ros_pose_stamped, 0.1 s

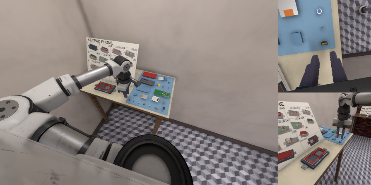R 590 201 58, -1 1 -100, -100 0 1, 22. Camera 244 20 530, 62 17 -77, 27 -96 0
pose: {position: {x: 0.5898, y: 0.2008, z: 0.0584}, orientation: {x: -0.707, y: 0.707, z: 0.004, w: 0.000}}
gripper: {position: 0.0220}

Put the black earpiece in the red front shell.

pose: {position: {x: 0.5869, y: 0.1930, z: 0.0506}, orientation: {x: -0.686, y: 0.727, z: 0.002, w: 0.000}}
